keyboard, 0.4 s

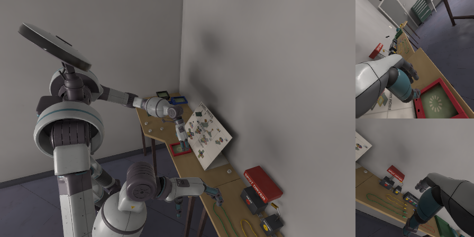R 90 633 307, 34 93 -15, 92 -30 24, 119, tips 21 -14 152, 30 130 154, 6 130 155. L 73 938 874, 20 98 0, -33 7 94, 28, tips 21 -34 153, 34 -82 154, 9 -82 154. Base. Camera 1019, 2 62 78, 100 -3 0

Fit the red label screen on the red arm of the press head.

L> a1 f7 j3 x1
